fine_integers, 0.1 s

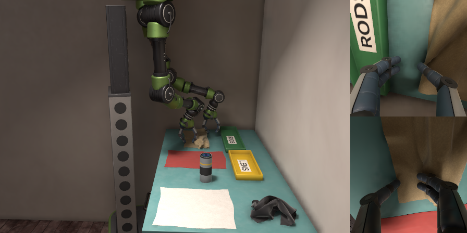R 290 8 820, 11 -3 -99, 96 -25 12, 34, tips 0 -26 146, 12 25 147, -12 25 146. L 472 102 838, 16 -4 -99, -95 25 -16, 34, tips 0 26 146, 12 -25 147, -12 -25 147. Base. Camera -136 -1674 1491, 19 94 -28, 98 -20 -1
28961,837,82029,24081,18624,1085,3410,0,-2606,14581,1151,2534,14656,-1152,2493,14638,47229,10197,83828,-18556,24040,-1944,3396,0,2637,14577,1152,-2453,14676,-1151,-2485,14651,0,0,0

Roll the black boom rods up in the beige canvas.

28941,815,81843,24064,18589,1118,3478,0,-2706,14635,1151,2539,14643,-1152,2571,14651,46216,10030,85169,-18561,24049,-1934,3426,0,2607,14554,1152,-2449,14666,-1151,-2459,14640,3,-20,4
